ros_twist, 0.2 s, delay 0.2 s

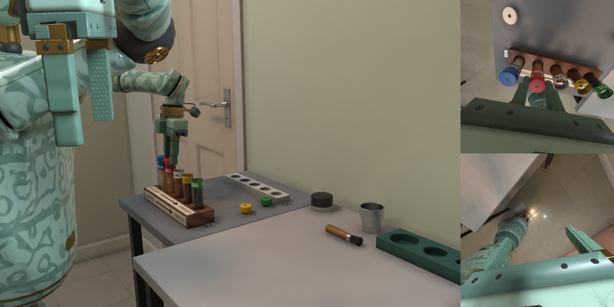R 346 -453 1192, 0 0 -100, 0 -100 0, 110. L 334 372 933, -11 -6 -99, 50 -87 0, 31. Base. Camera 466 -880 1261, 3 97 -25, 100 -4 -3

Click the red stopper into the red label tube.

right_twist: {linear: {x: 0.000, y: 0.000, z: 0.000}, angular: {x: 0.00, y: 0.00, z: 0.00}}
right_gripper: {position: 0.110}
left_twist: {linear: {x: 0.000, y: -0.001, z: -0.013}, angular: {x: 0.00, y: 0.00, z: 0.00}}
left_gripper: {position: 0.021}
cmd_vel: {linear: {x: 0.000, y: 0.000}, angular: {z: 0.00}}
